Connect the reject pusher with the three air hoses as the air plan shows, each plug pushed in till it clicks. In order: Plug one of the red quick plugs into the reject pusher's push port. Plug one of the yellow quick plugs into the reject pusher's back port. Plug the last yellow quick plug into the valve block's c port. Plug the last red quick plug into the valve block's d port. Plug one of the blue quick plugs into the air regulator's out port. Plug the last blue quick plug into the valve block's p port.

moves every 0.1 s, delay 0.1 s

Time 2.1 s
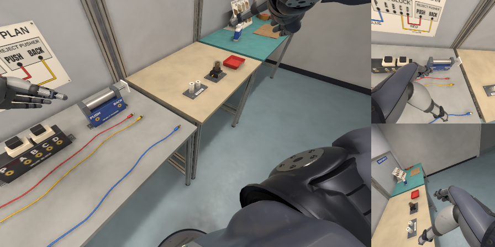C549 R542527355469557576593500537096t515488623i521606624m504606625r487607622l472604602e606502289 L410567334557567548580470447096t515512623i521394624m504394625r487393622l472396602e381578234 E468549

B503500417
B503500419
B503500421
B503500423
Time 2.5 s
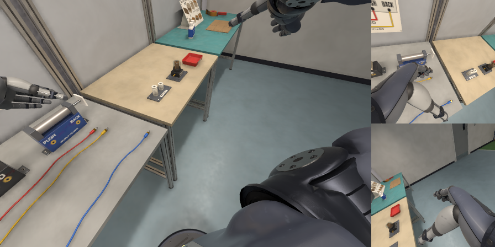C549 R542527355469557576593500537096t515488623i521606624m504606625r487607622l472604602e606502289 L410567334557567548580470447096t515512623i521394624m504394625r487393622l472396602e381578234 E468549

B503500427
B503500431
B502500436
L499499499 B502500441
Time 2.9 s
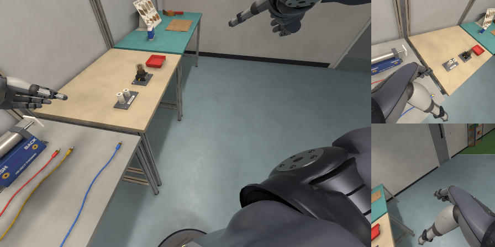C549 R542527355469557576593500537096t515488623i521606624m504606625r487607622l472604602e607502288 L410567334557567548580470447096t515512623i521394624m504394625r487393622l472396602e381578235 E468549

B502500446
B502500452
R499500500 B502500458
L499500499 B501500465
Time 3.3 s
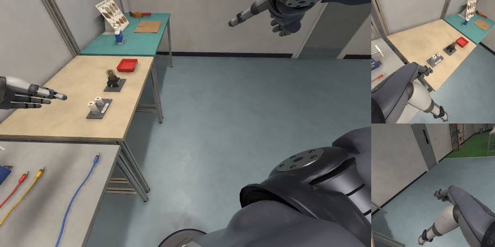C549 R542527355469557576593500537096t515488623i521606624m504606625r487607622l472604602e607502287 L410567334557567548580470447096t515512623i521394624m504394625r487393622l472396602e381578236 E468549

R498499500 B501500472
B501500480
L499500499 B501500486
R499500500
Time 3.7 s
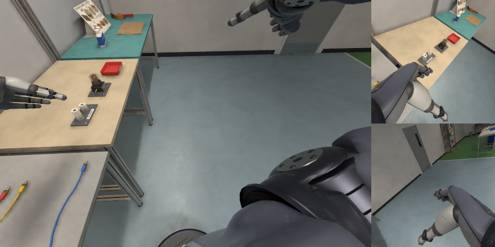C549 R541527355469557576593500537096t515488623i521606624m504606625r487607622l472604602e607501286 L410567334557567548580470447096t515512623i521394624m504394625r487393622l472396602e381578237 E468549

hold
R499500500
hold
L500500499
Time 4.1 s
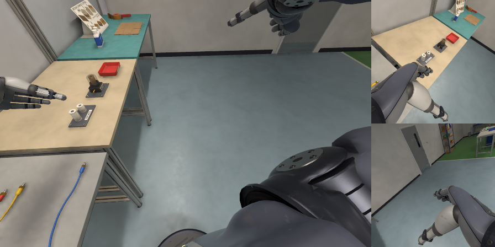C549 R541527355469557576593500537096t515488623i521606624m504606625r487607622l472604602e608501286 L410567334557567548580470447096t515512623i521394624m504394625r487393622l472396602e381578238 E468549

hold
hold
hold
E510499
E533495
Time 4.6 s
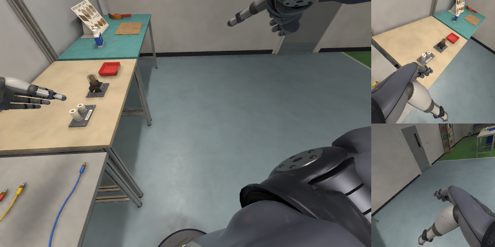C549 R541527355470557576593500537096t515488623i521606624m504606625r487607622l472604602e608501286 L410567334557567548580470447096t515512623i521394624m504394625r487393622l472396602e381578238 E468549

E564490
E596485
E623482
E641479
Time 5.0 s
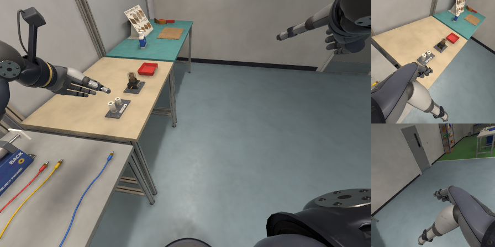C546 R575528338492557582600500509096t515488623i521606624m504606625r487607622l472604602e619502253 L443568355568567530561470427096t515512623i521394624m504394625r487393622l472396602e388579271 E484546

E648478
E643479
E627481
E600485
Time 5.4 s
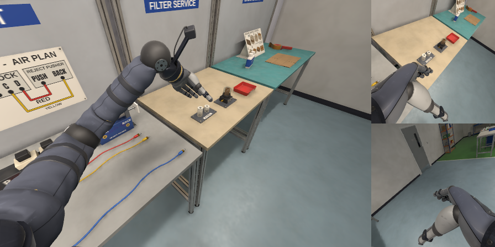C542 R621529283536557573590500456096t515488623i521606624m504606625r487607622l472604602e614504187 L518570367573567490514470406096t515512623i521394624m504394625r487393622l472396602e427581324 E516541

E566490
hold
hold
hold
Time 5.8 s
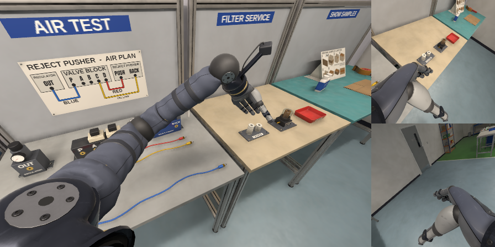C539 R632531237560557556568500427096t515488623i521606624m504606625r487607622l472604602e592505150 L566571352565567464480470407096t515512623i521394624m504394625r487393622l472396602e465582344 E537538

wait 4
Lm500502500
Li498500500m500519499r500511501l500502501
Li496500500m500544485r500542494l502524507
Li495500500m501555462r502564467l506554496
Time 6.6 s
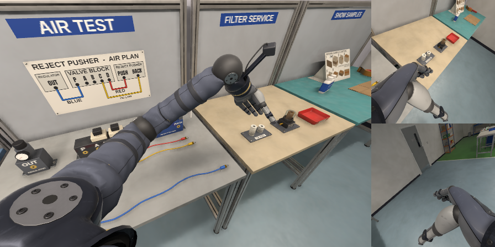C539 R632531236560557555567500426096t515488623i521606624m504606625r487607622l472604602e591505149 L567571351565567464479470407096t515512623i521394624m504399625r487395622l472396603e466582344 E537538

Lm502542456r503552448l507561468
Li498500500m502518468r502524456l504538454
Lm501504487l502512463
Lm501501494r500500495l500500483
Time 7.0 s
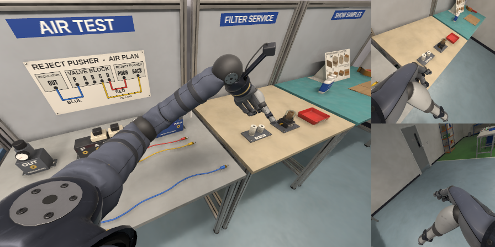C539 R632531236560557555567500426096t515488623i521606624m504606625r487607622l472604602e591505149 L567571351565567464479470407071t515512623i516396624m506456582r490461575l478462577e466582344 E537538

Lt500499500i500501500m500500496r500499495l501500494
L497502502t500491501i500509501
L493506505501499501500t500487501i500512501m500500498
L485513509501497502500t500486499i499515495
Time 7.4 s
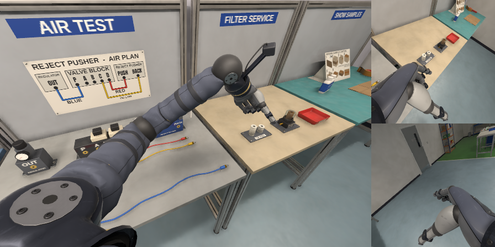C539 R632531236560557555567500426096t515488623i521606624m504606625r487607622l472604602e591505149 L566571352565567464479470407067t515510624i516398625m506456575r490460567l479461560e466582344 E537538

L477521515502495503500t500488493i500514489
L470527520502494503500t500487486i501514483
L465532523503494504500t500489485i501511488
L463535525503493505500t501488489i501510494
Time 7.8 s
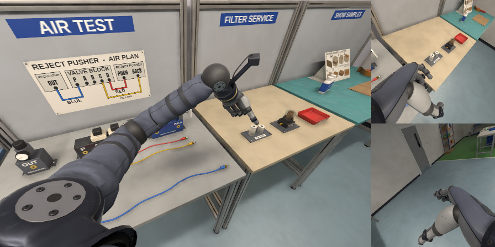C539 R632531236560557555567500426096t515488623i521606624m504606625r487607622l472604602e591505149 L557580358564570470486472405038t515491618i516419614m506456574r490460566l479461559e456586343 E537538

L462535525503493505500t501488494i501510498
L462535525503493505500i500506500
L463535525503493505500t500497499i500504500e462501489
L463535525504493505500
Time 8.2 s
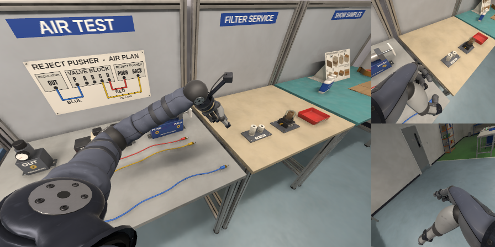C539 R632531236560557555568500426096t515488623i521606624m504606625r487607622l472604602e591505149 L540595369562576480498476403018t516477606i517431608m506456574r490460566l479461559e439589339 E537538

L462535525504493505500t500501500
L462535525503493505500t501498500
L463534526503492504500t500501500i500501499
L463534526503492504500t500498499i500504498m500500499r500500499l500500499
